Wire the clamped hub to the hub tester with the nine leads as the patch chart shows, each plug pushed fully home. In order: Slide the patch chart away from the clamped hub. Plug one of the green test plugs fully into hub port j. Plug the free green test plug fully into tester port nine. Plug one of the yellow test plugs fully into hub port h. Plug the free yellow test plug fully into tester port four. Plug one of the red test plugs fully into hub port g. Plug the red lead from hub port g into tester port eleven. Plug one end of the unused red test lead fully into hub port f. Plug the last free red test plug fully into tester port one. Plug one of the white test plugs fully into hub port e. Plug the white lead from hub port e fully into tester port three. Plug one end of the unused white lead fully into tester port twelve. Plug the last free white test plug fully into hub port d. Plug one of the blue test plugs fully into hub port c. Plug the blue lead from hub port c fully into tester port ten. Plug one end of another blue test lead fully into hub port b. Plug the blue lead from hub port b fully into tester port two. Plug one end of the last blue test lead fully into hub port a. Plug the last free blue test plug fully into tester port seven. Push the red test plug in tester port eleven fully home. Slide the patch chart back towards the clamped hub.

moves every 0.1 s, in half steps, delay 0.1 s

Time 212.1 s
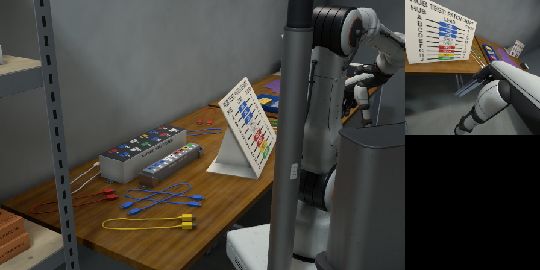C521 R623618593501600500469500595136t521485675i530648677m506649678r482650673l460647646e568532490

hold
R500494500
R500482500e500482500
R498466499e500464500
R498452499e500456500
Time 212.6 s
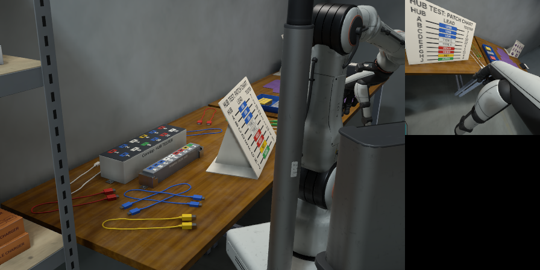C521 R623614594501600500469500595136t521485675i530648677m506649678r482650673l460647646e568528490

R499450498e498460499
R501452498e498460499
R500458500e500460500
R500460500e502460501
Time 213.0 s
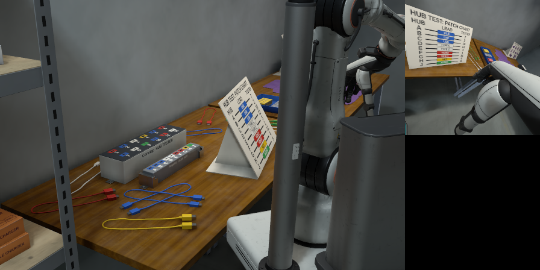C521 R623604593501600500469500595136t521485675i530648677m506649678r482650673l460647646e568519490

R498462499e500460500
R498464499e500460500
R498474499e501460502
R500488500
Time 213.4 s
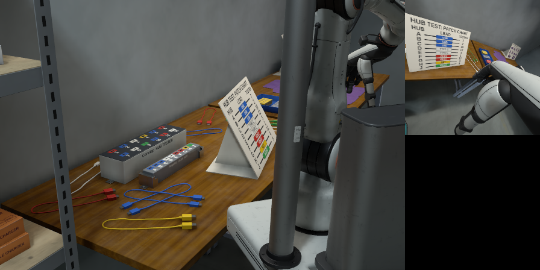C521 R622596593501600500469500595136t521485675i530648677m506649678r482650673l460647646e568510490

hold
hold
hold
hold
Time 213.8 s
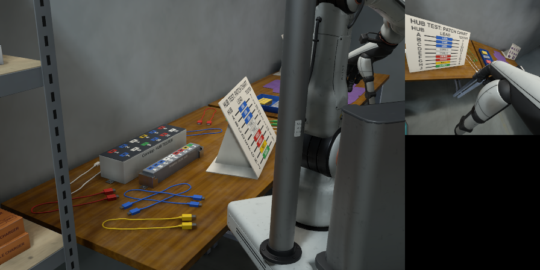C521 R623596594501600500469500595136t521485675i530648677m506649678r482650673l460647646e568510491

hold
B501496506
B503490518
B505482530
B507475541
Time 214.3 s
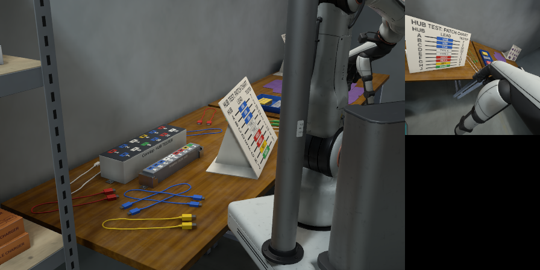C521 R620596597501600500466500594136t521484675i530648677m506649678r482650673l460647646e571510493

B509469552
B510465561
B512461568
R500498500 B513458573
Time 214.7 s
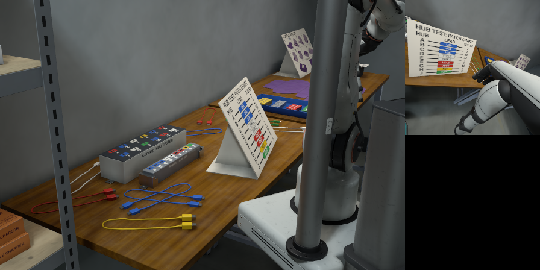C521 R612596611500600500451500587136t521484675i530648677m506649678r482650673l460647646e581510501

B514456576
B514456576
B514458573
B513459572
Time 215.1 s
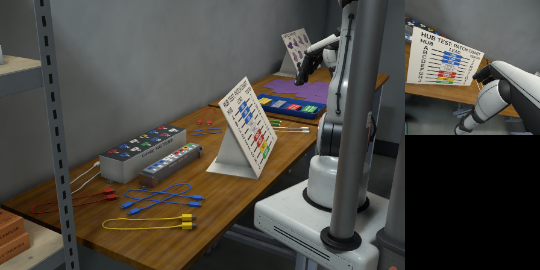C521 R596596629500600500432500574136t521484675i530648677m506649678r482650673l460647646e590510515

B512462566
B510467557
B508473547
B506479537
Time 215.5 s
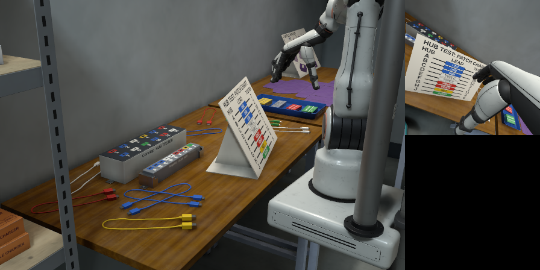C521 R579596641501600500419500559136t521484675i530648677m506649678r482650673l460647646e595510527

B504486525
B502493513
hold
hold
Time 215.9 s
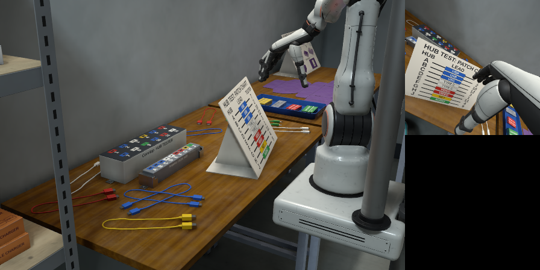C521 R573596644501600500416500554136t521484675i530648677m506649678r482650673l460647646e596510530

hold
hold
R498500501
R486498504498498497500t500506501i500494501m500494500r500494500l500496502
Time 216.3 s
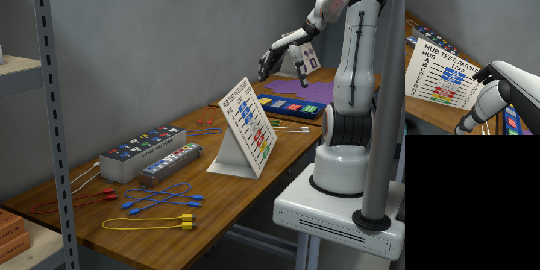C521 R573596644500600500416500554136t521484675i530648677m506649678r482650673l460647646e596510530

R474496508496496493500t500511501i500489501m500488500r500488500l500492504
R466496511494496492500t500512501i500488501m500488500r500488500l500493504
R463496513496496491500t500512500i500489500m500488500r500488500
R452494518495494489500t500512500i500489500m500488500r500488500l501496502
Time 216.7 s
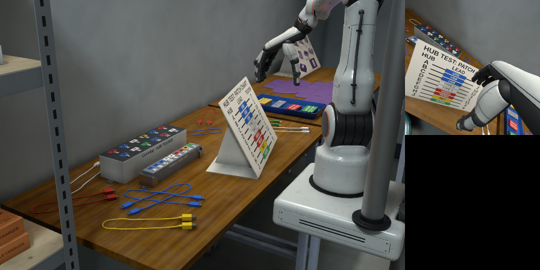C521 R567596646507600497415507551115t521498677i530634678m506635678r482636673l460639650e596510535

R443494519492494488500t500512500i500490500m500488500r500488500l501493503
R437494521491494487500t500513500i500489500m500488500r500488500l501492503
R438494522493492486500t500512500i500489500m500488500r500488500l500491503
R438492522493492486500t500510500i500489500m500488500r500488500l500492502
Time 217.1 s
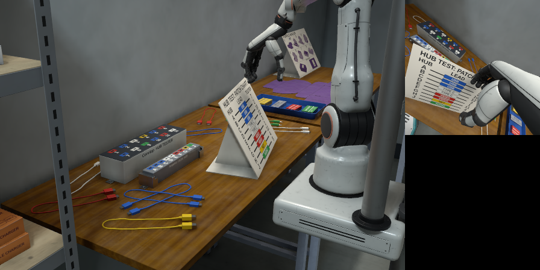C521 R554594651518598491414520546084t521514677i530620678m506619678r482619673l461630654e593511546

R438494519493492486500t500510500i500489500m500488500r500488500l500490501
R438494519494492487500t500509500i500488500m500488500r500488500l500487501
R440494518494494487500t500509500i500488500m500488500r500488500l500488500
R440494521494494484500t500509500i500487500m500489500r500489500l500488500
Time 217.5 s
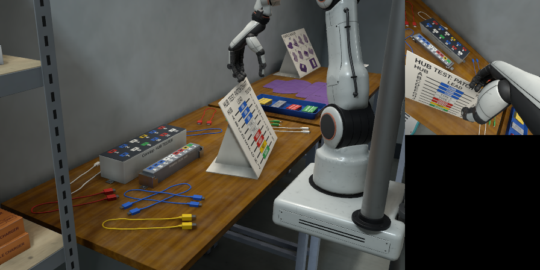C521 R541593656529595486414533540057t521526677i530604678m506604678r482604673l461614655e586515558

R440496521494492484500t500509500i500494500m500495500r500495500l500489500
R449500517495494489500t500499500m500499500r500497500l500489500
R460504512496494491500t501509498i500493498m500496499
R471506507497494492500t500501500i500498500m500498500l500499500
